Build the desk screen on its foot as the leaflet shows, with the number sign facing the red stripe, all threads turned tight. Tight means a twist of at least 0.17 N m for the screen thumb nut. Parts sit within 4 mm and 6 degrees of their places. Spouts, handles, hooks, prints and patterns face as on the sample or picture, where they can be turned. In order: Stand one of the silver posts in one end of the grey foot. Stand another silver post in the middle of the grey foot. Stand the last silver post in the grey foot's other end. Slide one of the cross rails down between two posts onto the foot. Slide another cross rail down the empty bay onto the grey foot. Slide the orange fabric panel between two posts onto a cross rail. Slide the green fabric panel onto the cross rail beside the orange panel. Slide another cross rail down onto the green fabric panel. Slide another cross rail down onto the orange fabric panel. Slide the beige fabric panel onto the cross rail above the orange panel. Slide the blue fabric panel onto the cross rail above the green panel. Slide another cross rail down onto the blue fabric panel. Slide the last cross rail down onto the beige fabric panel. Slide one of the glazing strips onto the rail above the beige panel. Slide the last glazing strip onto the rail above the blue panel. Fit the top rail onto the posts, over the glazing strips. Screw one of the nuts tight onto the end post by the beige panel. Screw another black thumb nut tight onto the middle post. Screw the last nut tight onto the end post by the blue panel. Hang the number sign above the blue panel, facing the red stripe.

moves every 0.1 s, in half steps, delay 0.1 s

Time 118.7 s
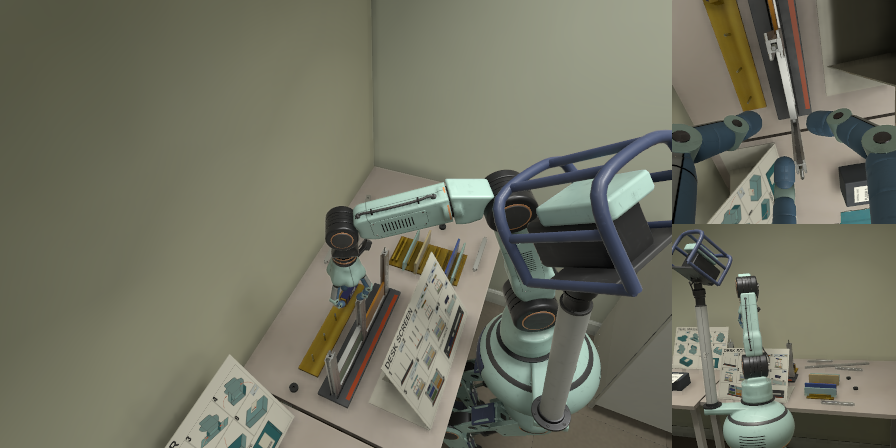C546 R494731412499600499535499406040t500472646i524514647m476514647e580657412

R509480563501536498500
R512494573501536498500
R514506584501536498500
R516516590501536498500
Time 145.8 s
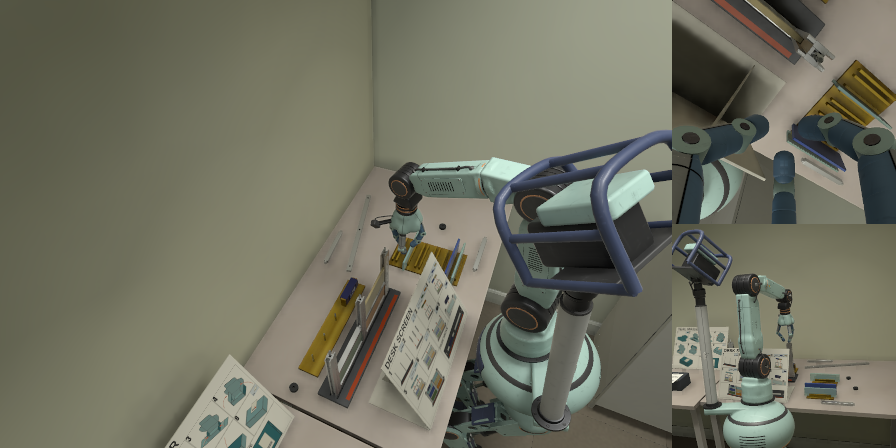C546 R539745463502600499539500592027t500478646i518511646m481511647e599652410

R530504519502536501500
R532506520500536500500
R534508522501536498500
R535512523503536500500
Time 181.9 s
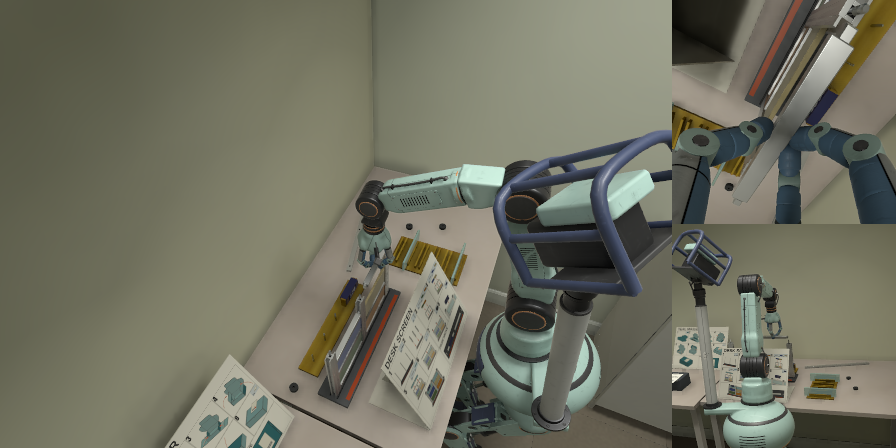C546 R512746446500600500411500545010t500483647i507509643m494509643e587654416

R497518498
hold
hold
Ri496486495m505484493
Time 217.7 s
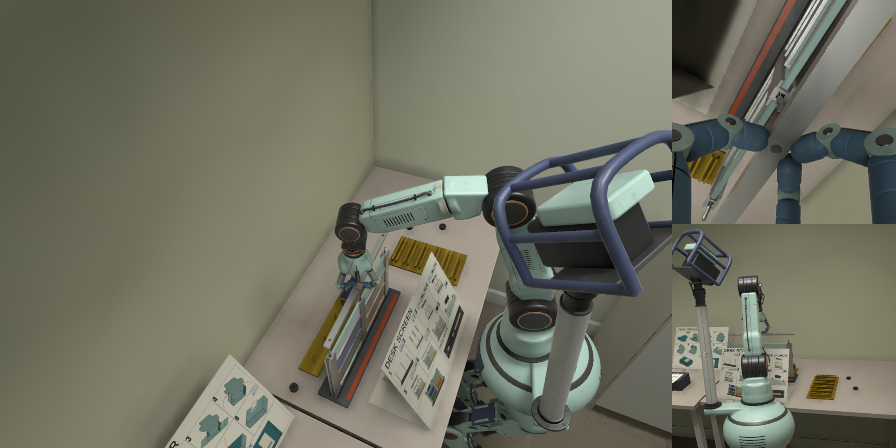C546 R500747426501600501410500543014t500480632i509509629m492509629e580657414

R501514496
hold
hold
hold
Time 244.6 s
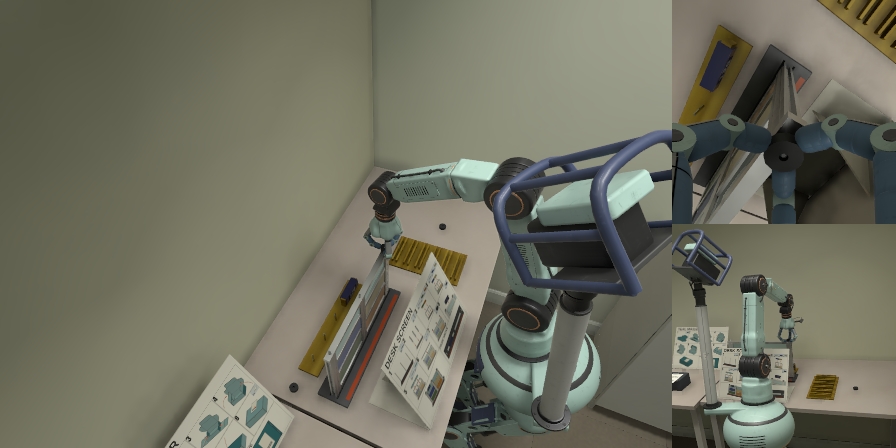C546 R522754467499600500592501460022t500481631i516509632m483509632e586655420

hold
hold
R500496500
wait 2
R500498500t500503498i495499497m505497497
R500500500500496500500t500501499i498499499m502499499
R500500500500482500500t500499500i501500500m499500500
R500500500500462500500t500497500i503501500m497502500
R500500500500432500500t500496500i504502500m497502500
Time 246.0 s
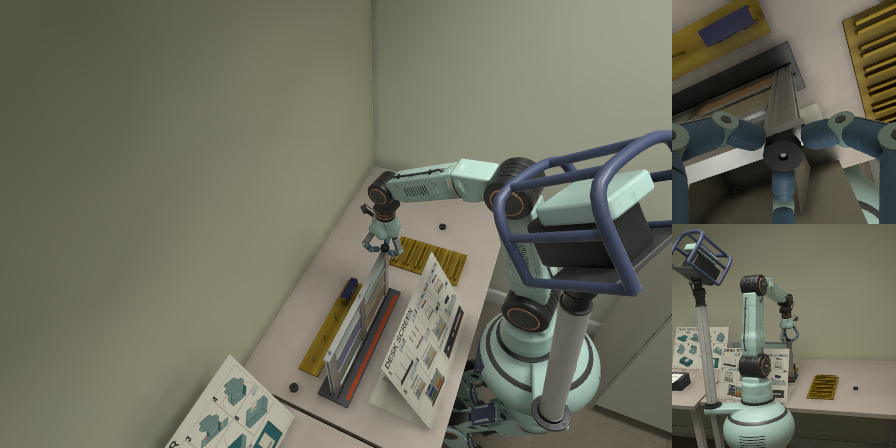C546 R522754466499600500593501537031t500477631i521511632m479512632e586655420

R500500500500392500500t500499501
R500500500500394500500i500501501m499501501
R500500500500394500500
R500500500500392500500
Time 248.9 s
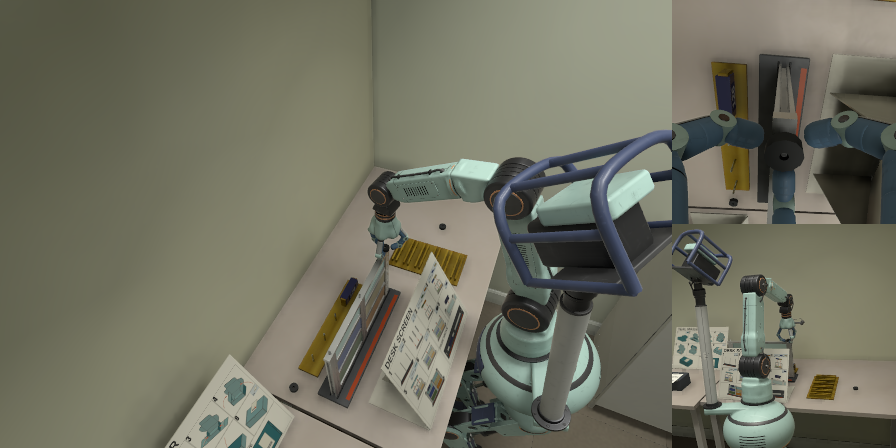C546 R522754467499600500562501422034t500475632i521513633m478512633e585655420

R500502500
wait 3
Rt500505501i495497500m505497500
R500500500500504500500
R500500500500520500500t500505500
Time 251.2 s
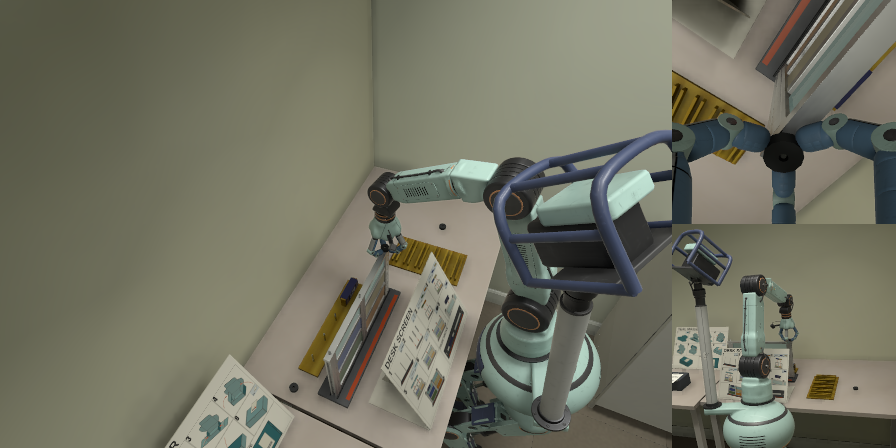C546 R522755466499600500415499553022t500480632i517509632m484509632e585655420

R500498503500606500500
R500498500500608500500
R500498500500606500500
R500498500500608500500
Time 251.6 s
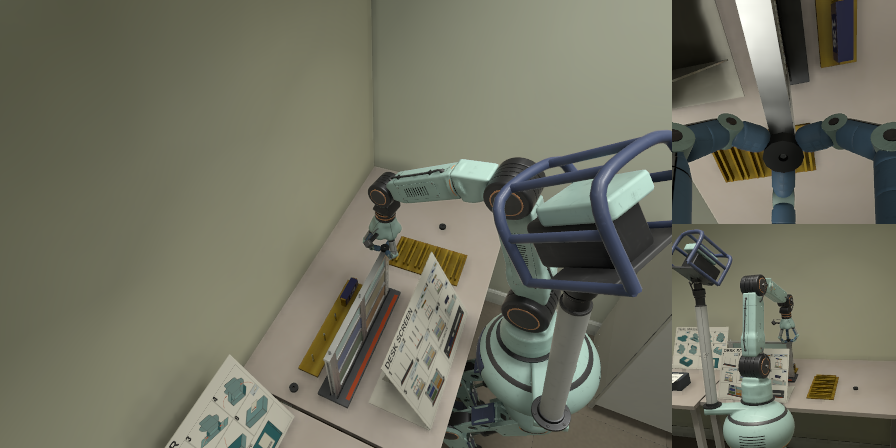C546 R522755466499600500479500598022t500480632i516508632m484509632e585655420

R500498500500606500500
R500498500500608500500
R500498500500608500500
R500498500500608500500
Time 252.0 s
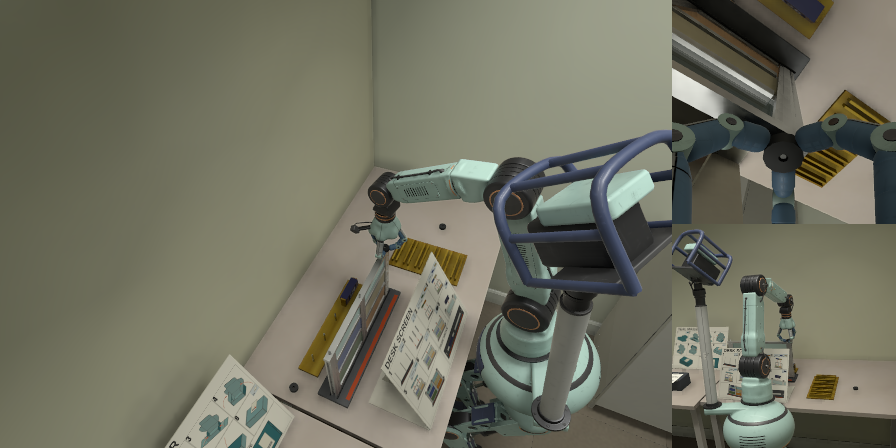C546 R522755466499600500547500588022t500480632i516508631m484509632e585656420

R500498500500606500500
R500498500500604500500
R500498500500606500500
R500496500500608500500
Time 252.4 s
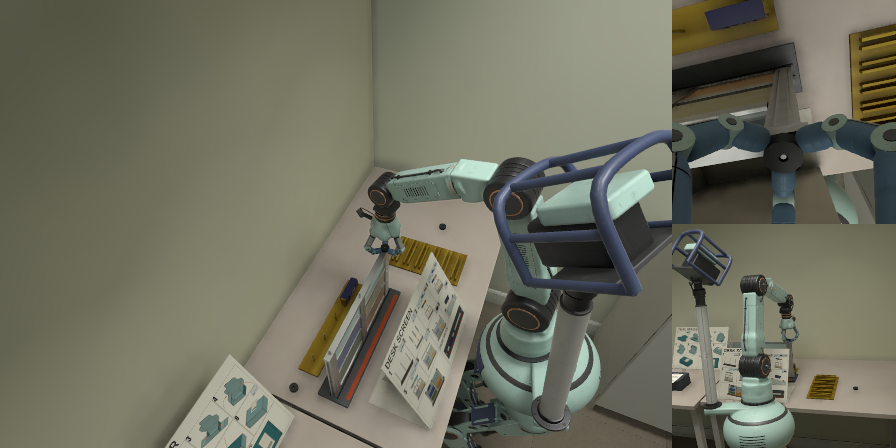C546 R522755466499600500598501518022t500480632i516509632m483509632e585656420

R500496500500600500500
R500498500500564500500
hold
hold
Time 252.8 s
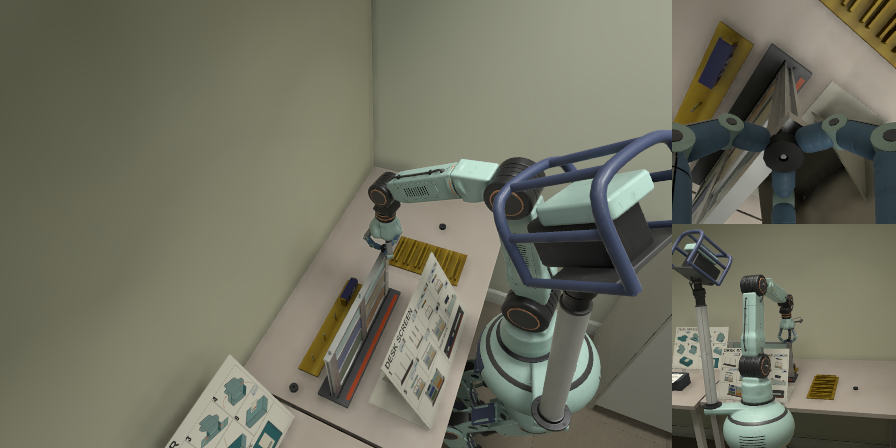C546 R522755466499600500592501461022t500480632i516509632m483509632e586655420

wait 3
R499496502
hold
R500496500
Ri493498496m506495495
hold
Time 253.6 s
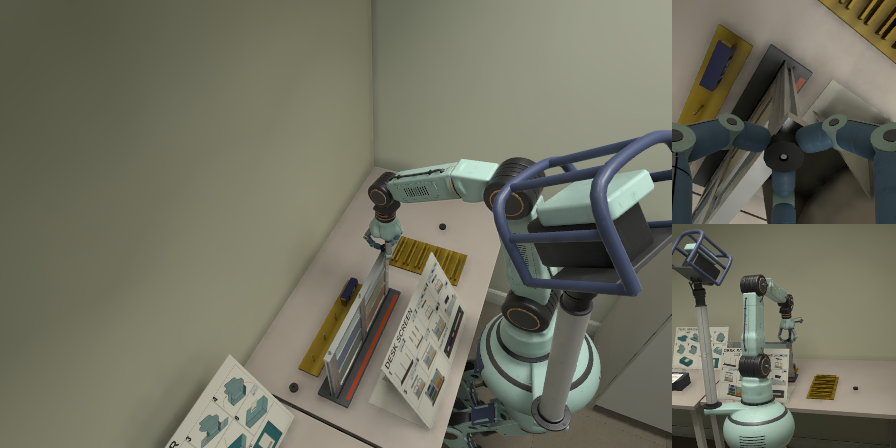C546 R522755466499600500592501461022t500480632i516509632m483509632e586655420

Rt500503499i495498498m505496497
Rt500501499i498499499m502499499
R500496500500498500500t500499500i501500500m499501500
R500496500500482500500t500497500i503501500m498502500
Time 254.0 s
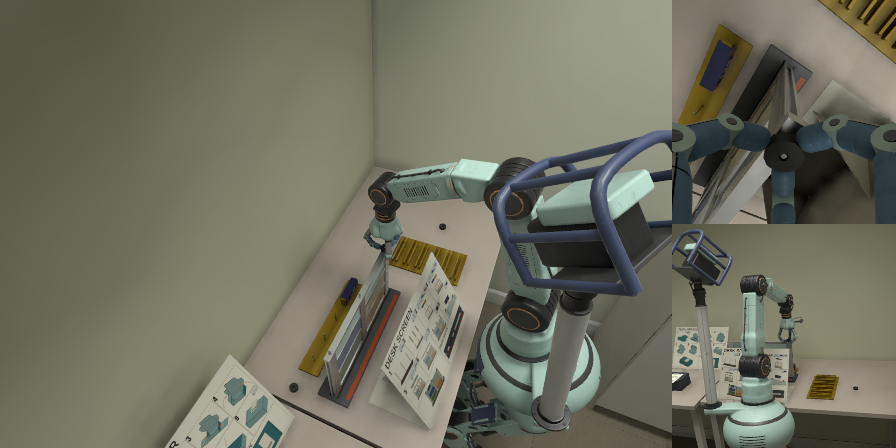C546 R522754467499600500592501462024t500480632i517510633m482510633e586655420

R500498500500462500500t500496499i504502499m497502499
R500500500500432500500
R500500500500408500500t500498500
R500500500500398500500m499501500
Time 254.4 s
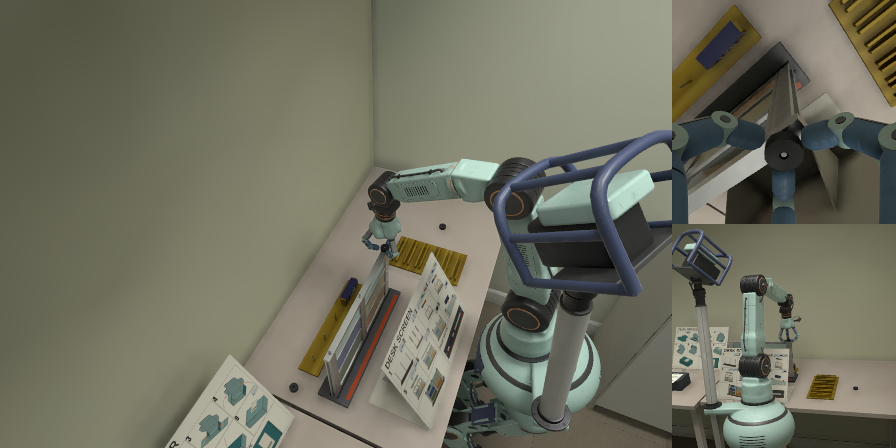C546 R522754467499600500600501508031t500476631i520511632m480511632e586655420

R500500500500394500500i501501501m499501501
R500500500500394500500
R500500500500394500500t500500501
R500500500500394500500
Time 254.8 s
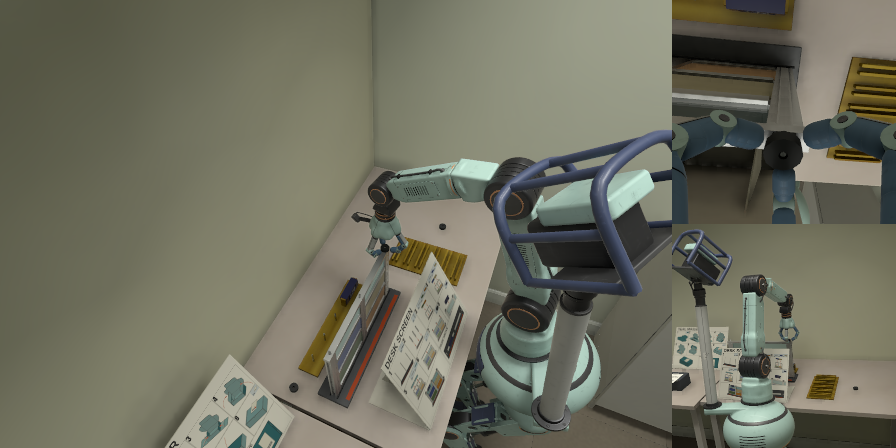C546 R522754467499600500564501577033t500475632i521512632m479512633e586655420

R500500500500392500500
R500500500500392500500
R500500500500394500500
R500500500500394500500
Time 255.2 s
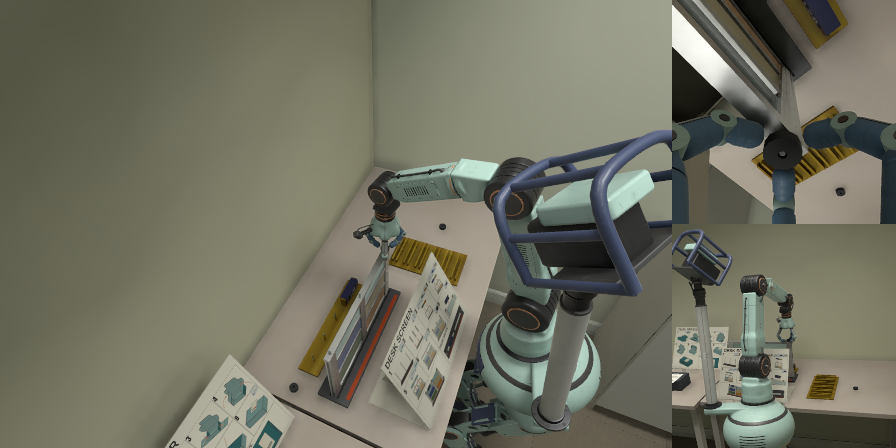C546 R522754467499600500488500599033t500475633i521512632m479512633e586655420

R500500500500394500500
R500500500500392500500
R500500500500392500500
R500500500500394500500
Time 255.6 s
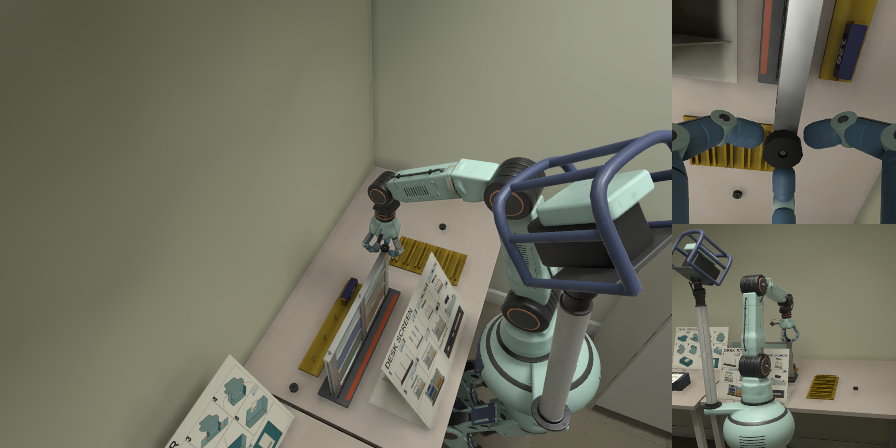C546 R522754467499600500420499560033t500475633i521512632m479512633e586655420

R500500500500394500500
R500500500500392500500
R500500500500394500500
R500500500500396500500
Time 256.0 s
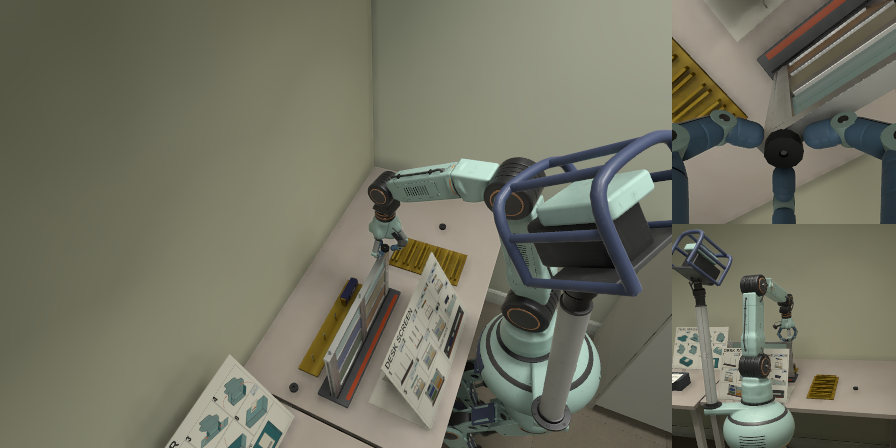C546 R522754467499600500401499484033t500475633i521512632m479512633e586655420

R500500500500394500500
R500500500500392500500
R500500500502394501500
R500500500502394501500
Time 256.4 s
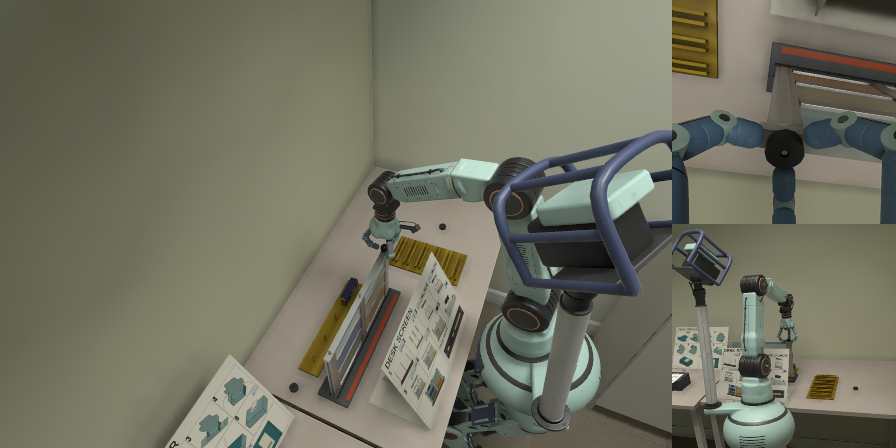C546 R522754467499600500435499424033t500475633i521512632m479512633e585655420

R500500500500394500500
R500500500500394500500
R500500500500392500500
R502500501500394500500
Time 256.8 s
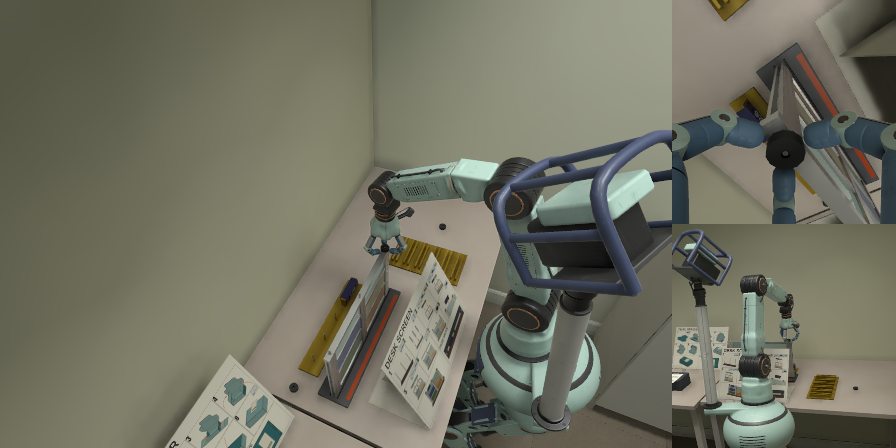C546 R522754467499600500519500402033t500475633i521512632m479512633e586655420

R500500500502402501500
R500500500502438501500
hold
hold
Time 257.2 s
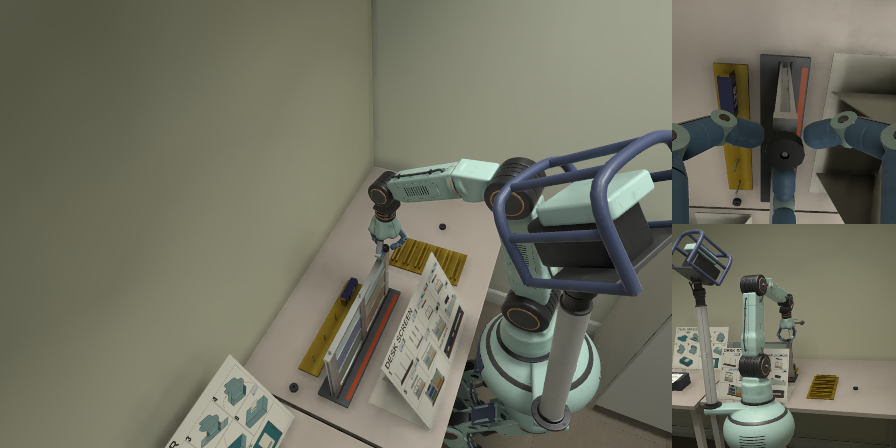C546 R522754467499600500562501422033t500475633i521512632m479512633e586655420

R500500500500500500500
hold
Rt500505500i496498500m504498500
R500500500500502500500
R500500500500506500500t500505500i496497500m504497500
R500500500500520500500t500499499i500500499m501499499
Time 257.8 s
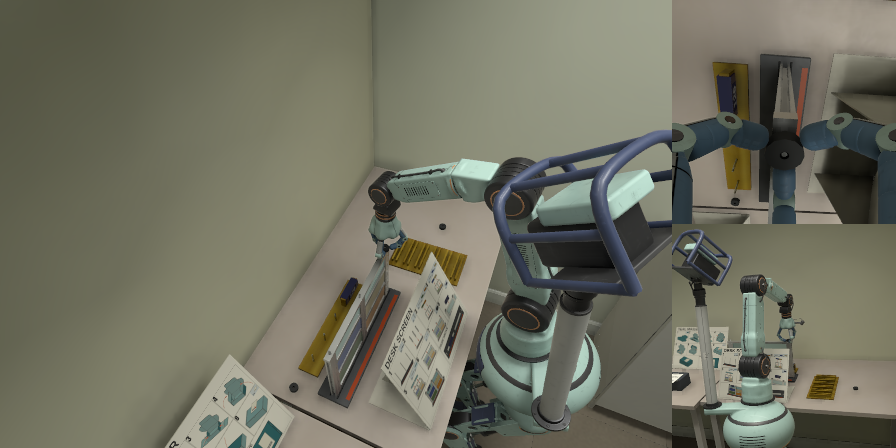C546 R522754467499600500561501420025t500480633i518510633m481511633e586655420

R500500500500538500500t500501498i496498497m504497497
R500500500500568500500t500504496i492496495m508495494
R500500500500592500500t500504498i494497497m506496496
R500500500498604499500i495497497m506496496
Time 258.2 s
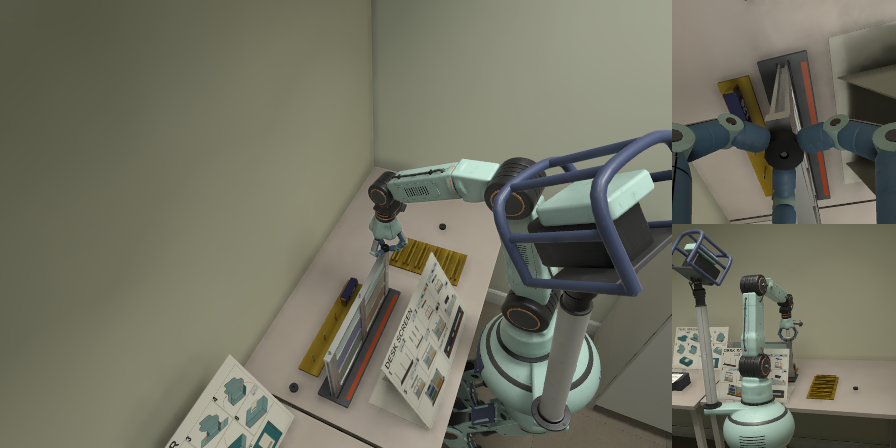C546 R522754466499600501517501401022t500480631i516509631m483510631e586655420

R499500502498606499500t500504498i493496496m507496496
R499500502500608500500t500505497i492496495m509495495
R500498500500608500500t500506497i490495494m510494494
R500498500500608500500t500507496i489494493m511494493
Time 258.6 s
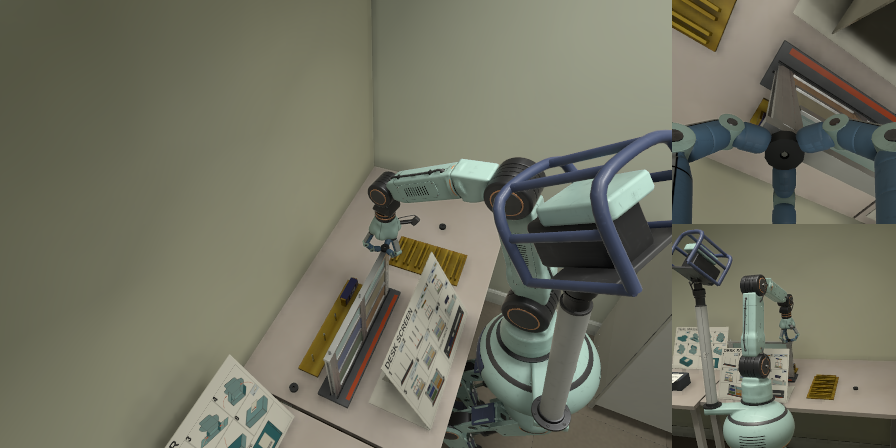C546 R522754466499600500441500419022t500481631i516509631m484509631e586655420

R502500501500606500500t500508495i487493491m512493491
R500498500500606500500
R500498500500608500500m512493492
R500498500500606500500m512494492
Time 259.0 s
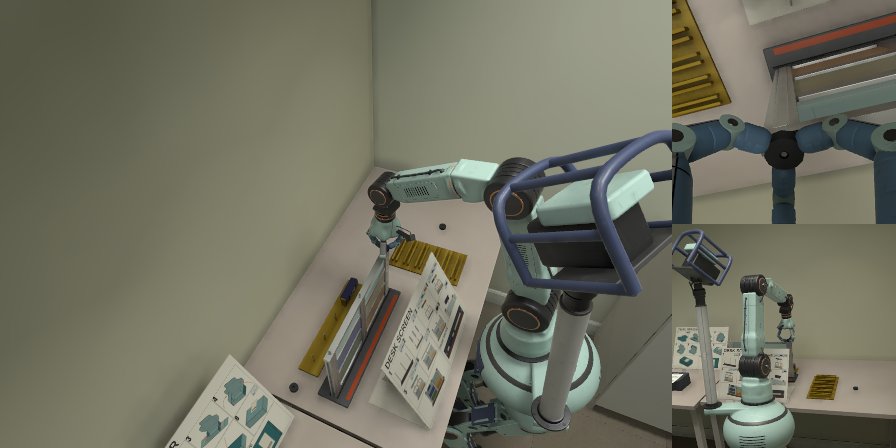C546 R522754466499600500401499486021t500481631i516509631m484509631e586655420

R500498500499606502500
R500498500499606502500
R500498500500606500500
R500498500500608500500
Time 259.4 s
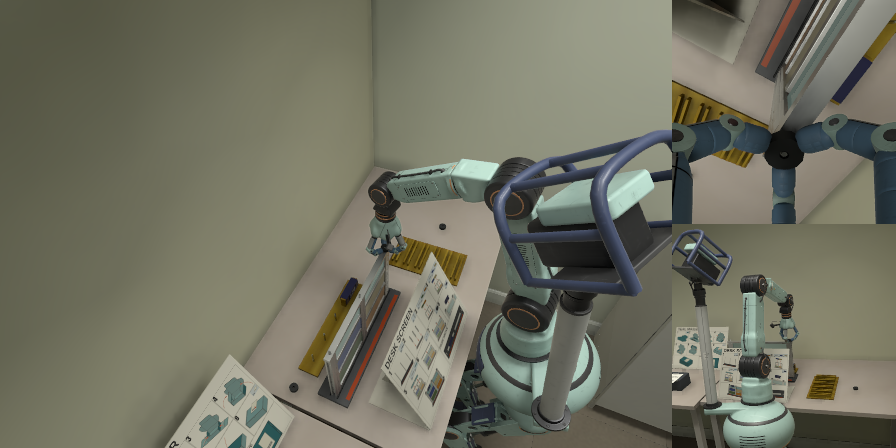C546 R522754466499600500421499562021t500481631i516509631m484509631e586655420

R500498500500606500500
R500498500500608500500
R499498502500606500500
R499498502500606500500
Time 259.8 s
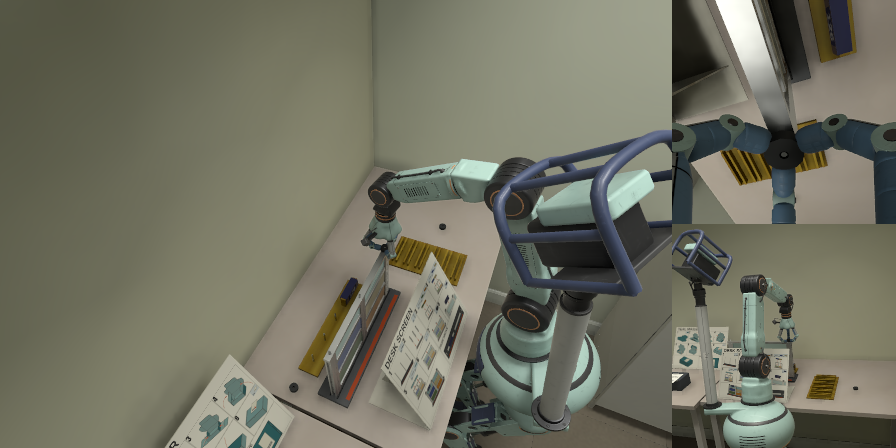C546 R522754466499600500490500599021t500481631i516508631m484509631e586655420

R499498502500606500500
R500498500500606500500
R500498500500608500500
R499498502500608500500
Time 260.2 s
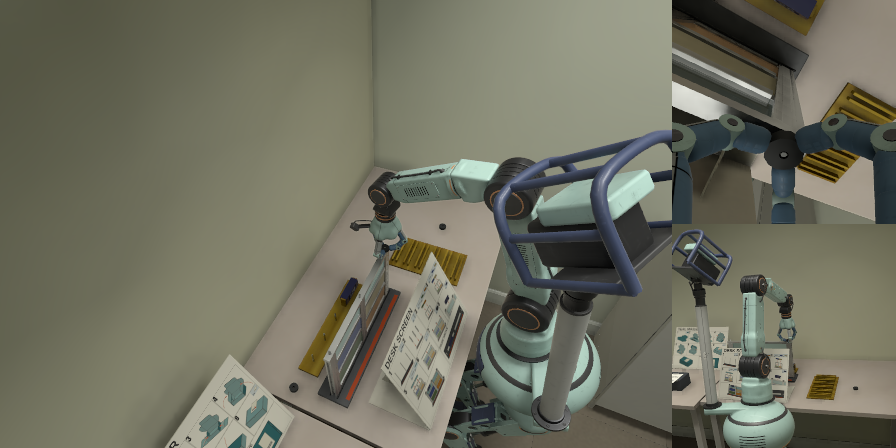C546 R522754466499600500565500576021t500481631i516508631m484509631e586655420

R499498502500606500500
R499498502500608500500
R499498502500608500500
R499498502500606500500
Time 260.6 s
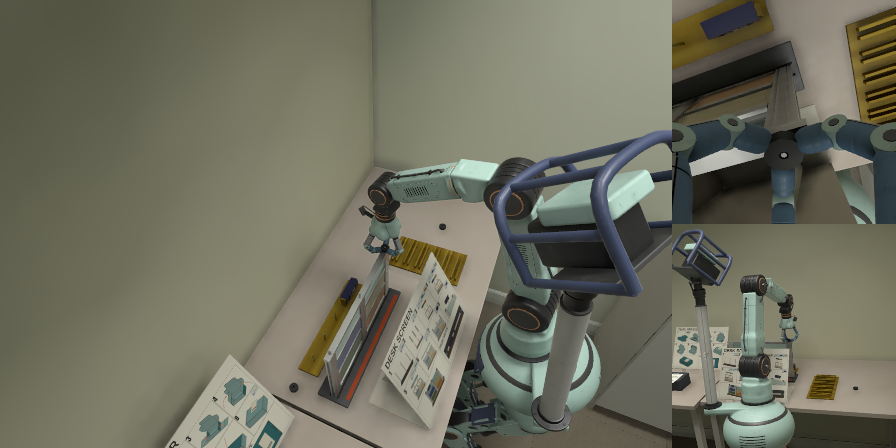C546 R522754466499600500600501507021t500481631i516509631m484509631e585655420

R499498502500600500500
R500498503500562500500
R500498503500522500500
hold
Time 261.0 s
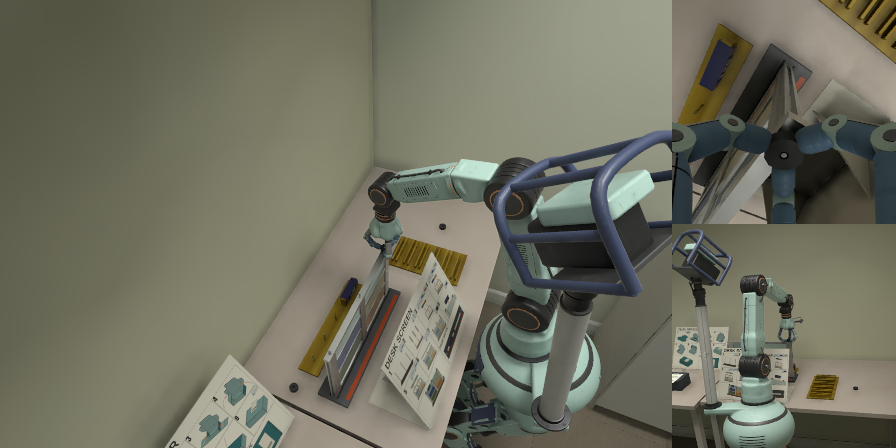C546 R522755466499600500591501460021t500481631i516509631m484509631e585655420

hold
Rt500506497i491495494m510496494
R499498502500494500500t500502499i496498498m504498498
R499498502500480500500t500499500i501500500m499500500
R502498501500462500500t500497500i502501500m498501500
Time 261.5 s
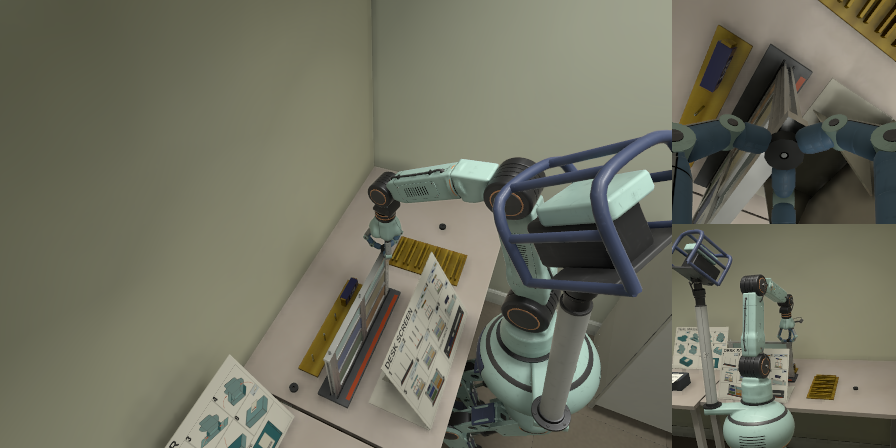C546 R522754466499600500593501462022t500481631i516509631m483509632e585655420

R502498501500432500500t500496500i503501500m497502500
R500500500500406500500
R500500500500394500500
R500500500500392500500t500499500i502501500m499501500
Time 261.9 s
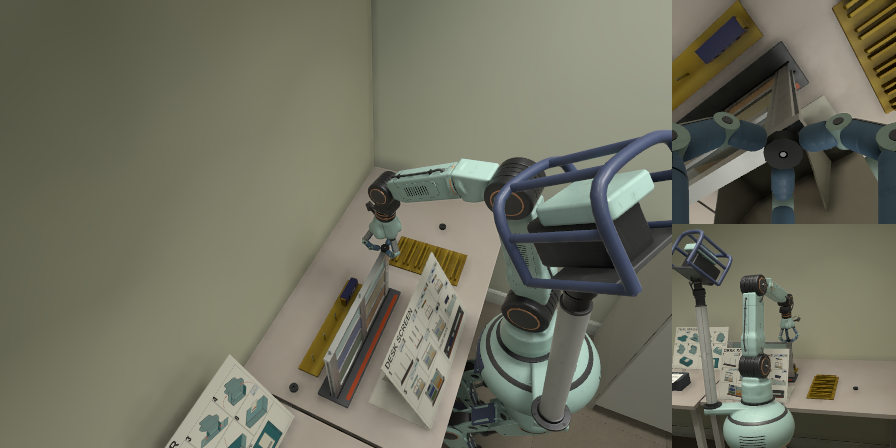C546 R522754467499600500598501518029t500477631i519511631m480511632e586655420

R500500500500394500500t500499501i502501501
R500500500500392500500t500499501i502501501
R500500500500392500500t500499501i501501501m499501500
R500500500500394500500
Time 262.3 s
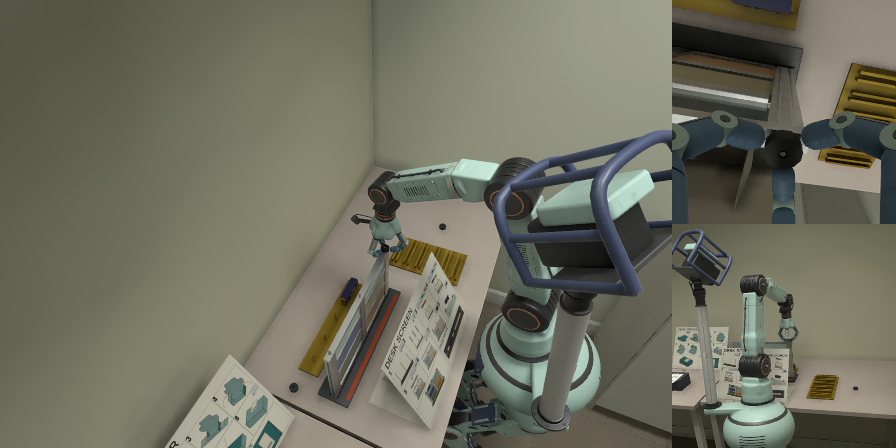C546 R522754467499600500564500577032t500476632i521511632m479512632e586655420

R500500500500392500500
R500500500500392500500i501501500
R500500500500394500500
R500500500500394500500
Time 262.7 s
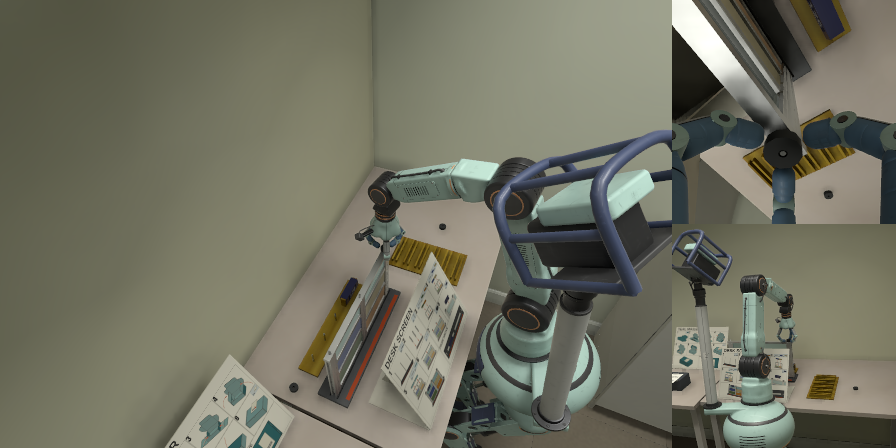C546 R522754467499600500478499598033t500475632i521512632m478512632e586655420

R500500500500394500500
R500500500500394500500
R500500500500392500500
R500500500500392500500
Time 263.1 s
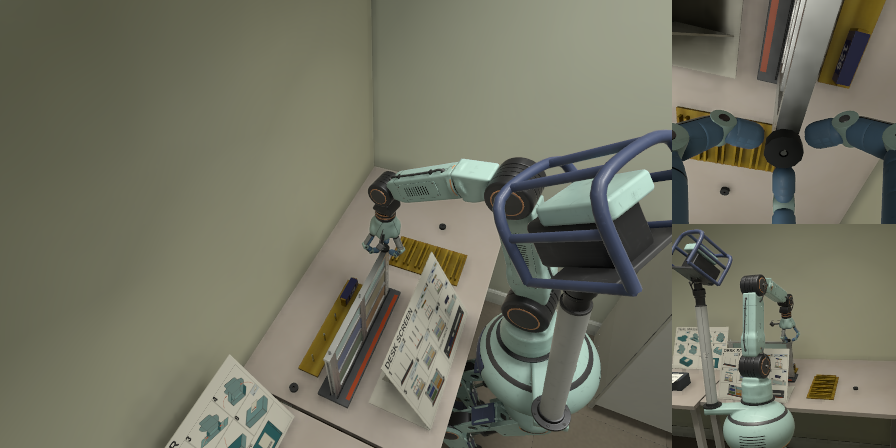C546 R522754467499600500421499561034t500475632i522513632m478512632e586655420

R500500500500394500500
R500500500500394500500
R500500500500392500500
R500500500500392500500
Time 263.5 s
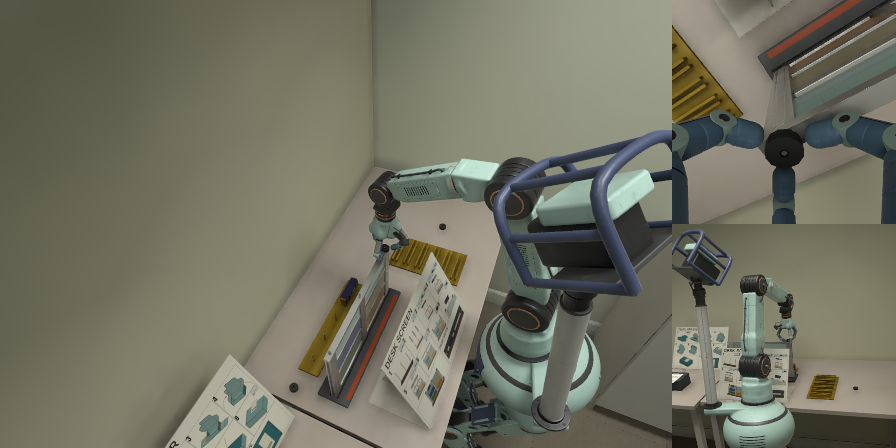C546 R522754466499600500403499475034t500475632i522513632m478512632e586655420

R500500500500392500500
R500500500502392501500
R500500500502394501500
R500500500501392498500
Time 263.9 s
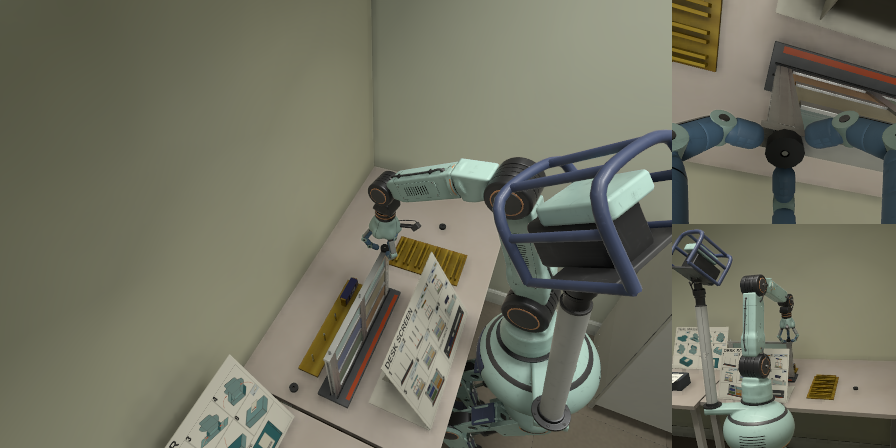C546 R522754467498600500452499412034t500475632i522513632m478512632e586655420

R500500500501394498500
R500500500500392500500
R500500500500392500500
R500500500500400500500
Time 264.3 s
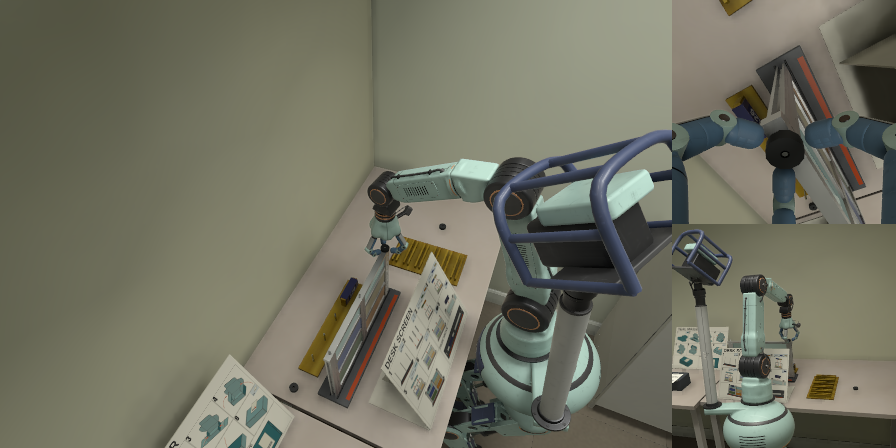C546 R522754467499600500529500404034t500475632i522513632m478512632e585655420

R500500500500438500500
R500500500500478500500
hold
hold
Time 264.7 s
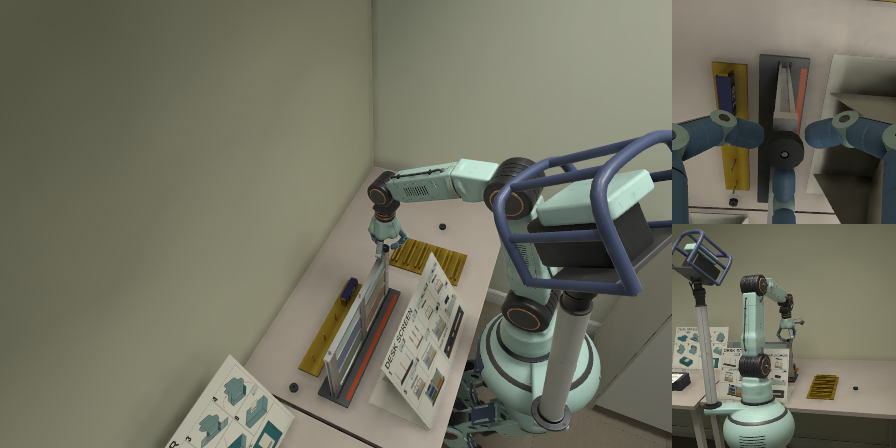C546 R522754467499600500563501422034t500475632i522513632m478512632e585655420

hold
hold
R500502500
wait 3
Rt500505500i496498500m504498500
R500500500500504500500
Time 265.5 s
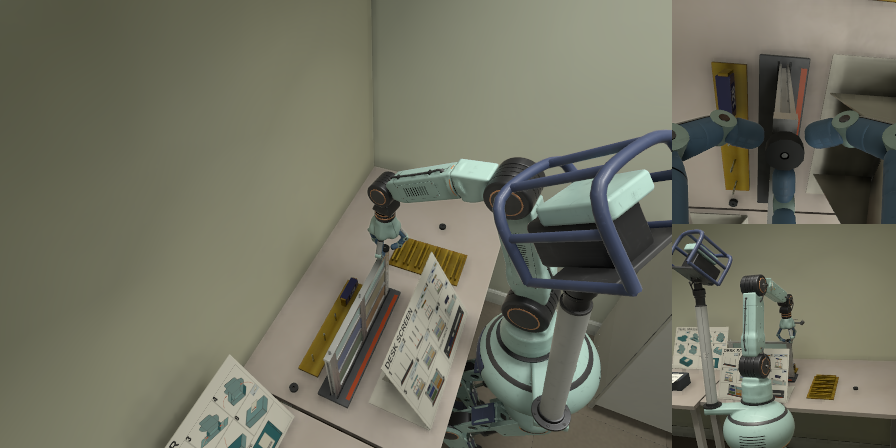C546 R522754467499600500562501422032t500476632i521512632m479512632e585656420

R500500500500520500500i496498500
R500500500500540500500t500503500i496497500m504498500
R500500500500568500500t500500499i498498499m502498499
R502500501500592500500t500502497i495497496m506496496
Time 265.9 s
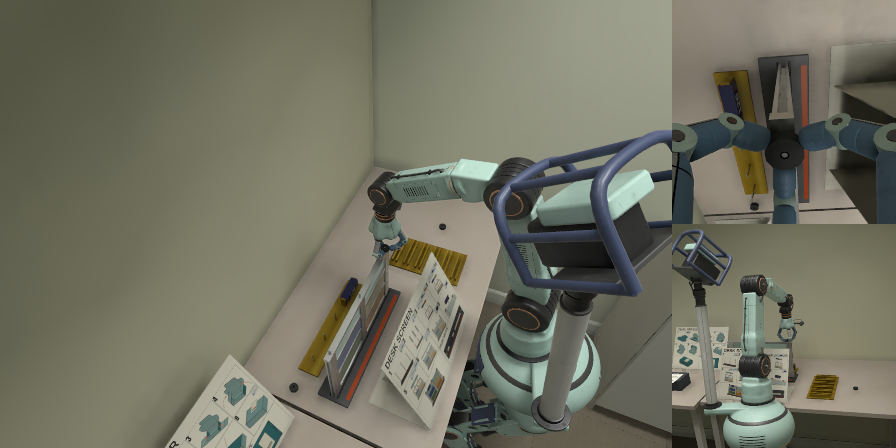C546 R522754466499600500536500407024t500480632i518510633m482511633e585655420

R502500501500604500500t500505496i491496494m508495494
R500500500500606500500t500506496i490495493m510494493
R500500500500606500500t500507497m511494493
R500498500500606500500t500507496i489494492m511493492
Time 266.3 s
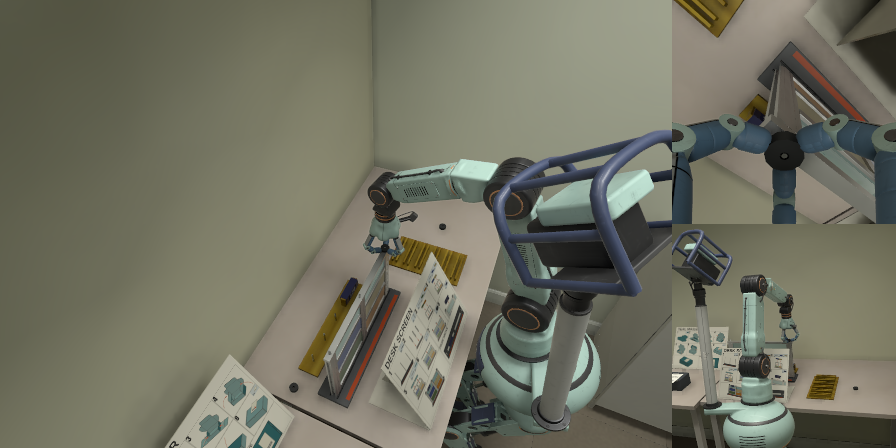C546 R522755466499600500459500409021t500481631i516509631m484510631e585656420

R500498500500606500500t500508496i488494492m512493492
R500498500500606500500
R500498500500608500500
R500498500500608500500
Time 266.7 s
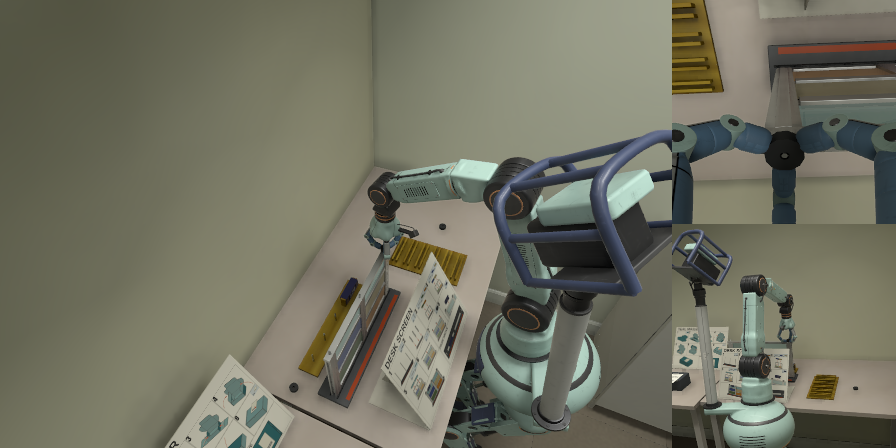C546 R522755467499600500406500466021t500482631i516509631m484509631e585656420

R500498500499608502500
R500498500499608502500
R500498500500606500500
R500498500500606500500
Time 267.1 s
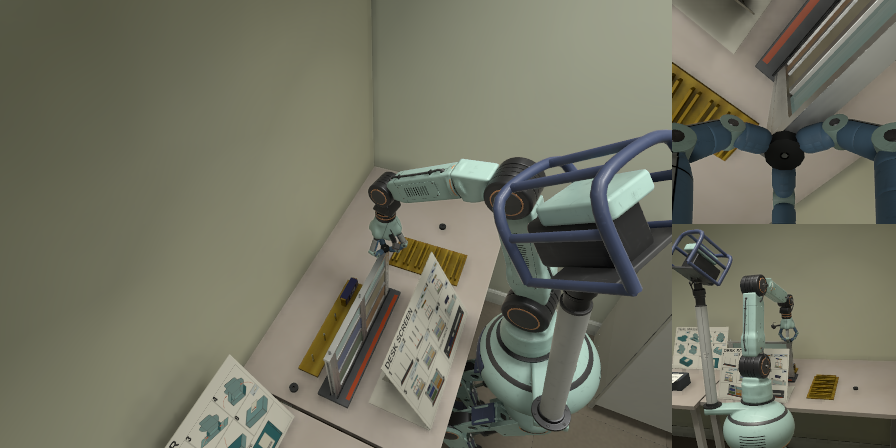C546 R522755466499600500410499544021t500482631i516509631m484509631e585655420

R500498500500606500500
R500498500500606500500
R499498502500608500500
R499498502500608500500
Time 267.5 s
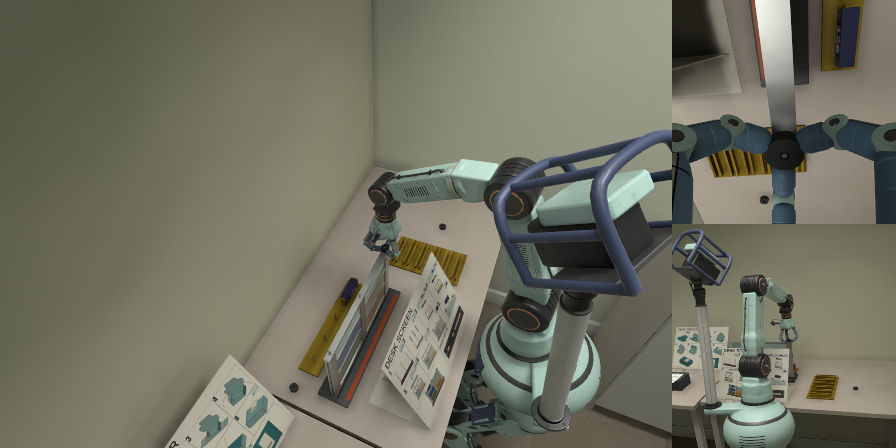C546 R522755466499600500469500595021t500481631i516509631m484509631e585655420

R499498502500606500500
R499498502500604500500
R499498502500606500500
R499498502500608500500
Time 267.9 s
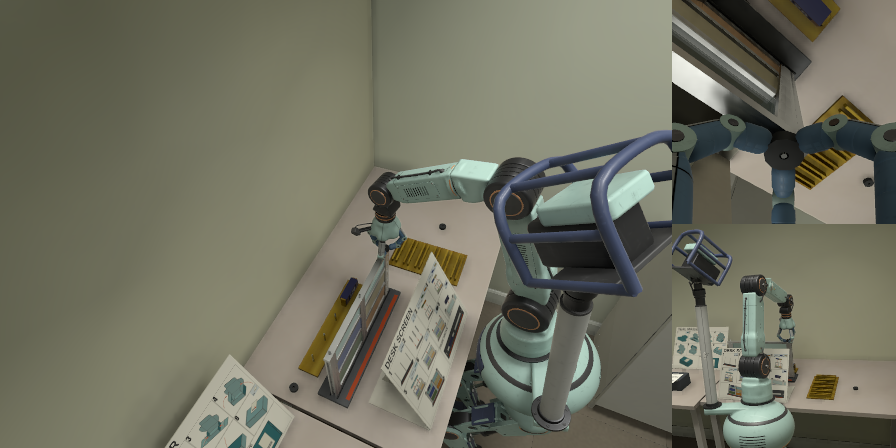C546 R522755466499600500547500588021t500481631i516509631m484509631e585656420

R499498502500608500500
R500498503500606500500
R500498503500606500500
R500498503500606500500
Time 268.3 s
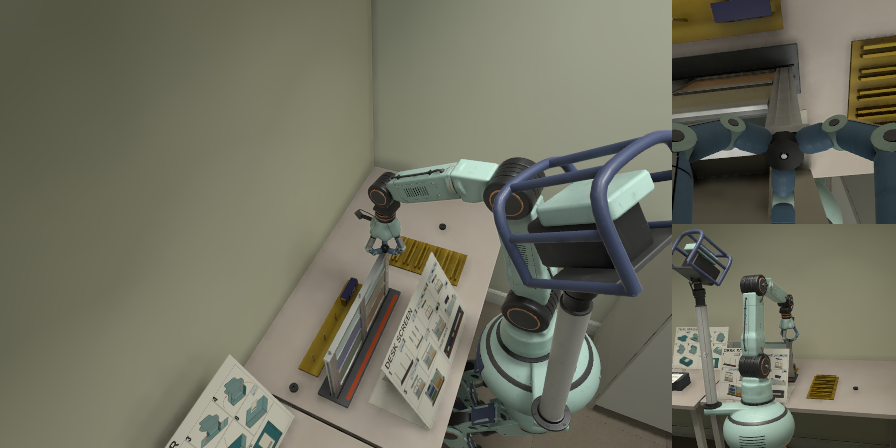C546 R522755466499600500596501527021t500482631i516509631m484509631e585655420

R502498501500606500500
R502498501500600500500
R500498503500562500500
R502498501500522500500
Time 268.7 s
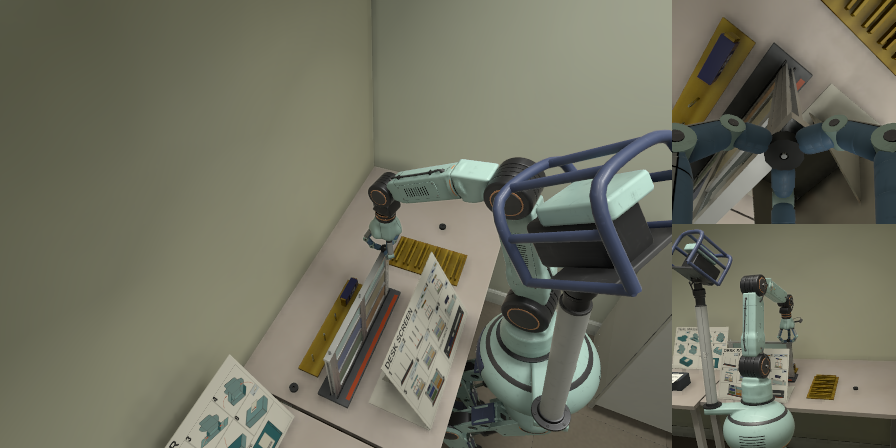C546 R522755466499600500593501462021t500482631i516509631m484509631e586655420

hold
Ri489493492
Rt500506497i492495495m510495494
Rt500502499i497498498m504498498
R500498503500496500500t500499500i501501500m499500500
R500498503500480500500t500497500i502502500m497501500
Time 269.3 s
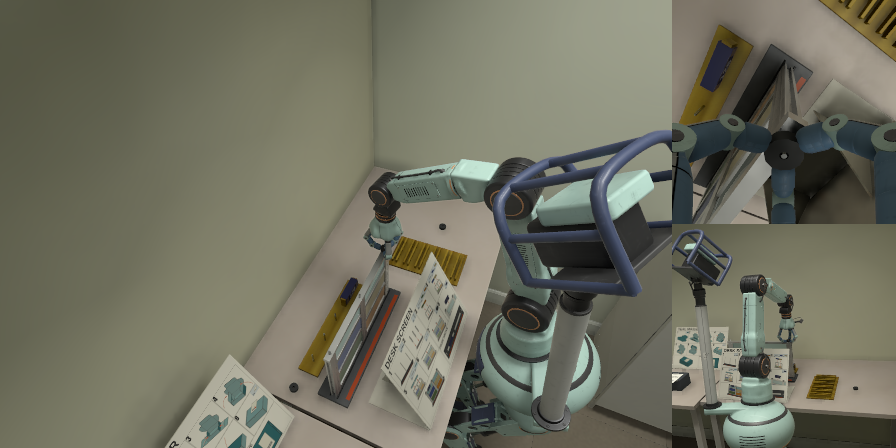C546 R522755466499600500592501461023t500481631i517510631m482509632e586655420

R500498500500460500500t500496500i503502500m497502500
R500500500500432500500
R500500500500408500500
R500500500500396500500t500499500i502501500
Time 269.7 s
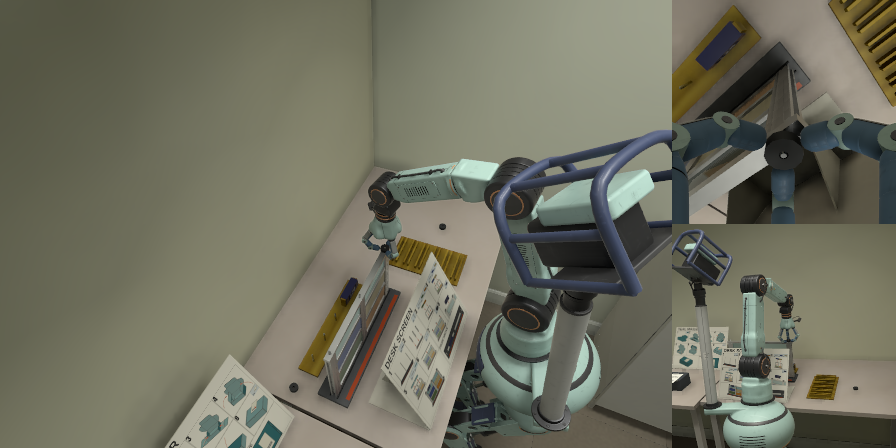C546 R522754467499600500600501509030t500477631i519511631m480511632e586655420

R500500500500394500500t500499501i502501501
R500500500500392500500t500499501m499501501
R500500500500394500500t500499501
R500500500500394500500
